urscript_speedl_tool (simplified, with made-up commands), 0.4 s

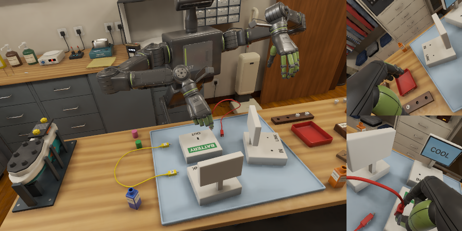R 98 513 657, 30 95 6, 21 0 -98, 4, tips 14 32 124, 16 59 125, 6 44 64, -10 42 57, -21 41 52. L 391 376 808, -1 100 0, -17 0 99, 96, tips 15 12 123, 21 -106 124, 4 -106 125, -13 -107 122, -28 -104 102. Base. Camera 612, -5 57 82, 100 9 0

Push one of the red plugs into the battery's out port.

right: speedl(in_tool([-0.132, 0.021, -0.030, -0.05, 0.04, -0.01]), a=5)
right: rq_move(255)
right: set_thumb([0.000, 0.000, 0.000])
right: set_index([0.000, 0.000, 0.000])
right: set_middle([0.000, 0.000, 0.000])
right: set_ring([0.000, 0.000, 0.000])
right: set_little([0.000, 0.000, 0.000])
left: speedl(in_tool([0.001, 0.000, 0.000, 0.00, 0.00, 0.00]), a=5)
left: rq_move(0)
left: set_thumb([0.000, 0.000, 0.000])
left: set_index([0.000, 0.000, 0.000])
left: set_middle([0.000, 0.000, 0.000])
left: set_ring([0.000, 0.000, 0.000])
left: set_little([0.000, 0.000, 0.000])
set_base([0.000, 0.000, 0.000])
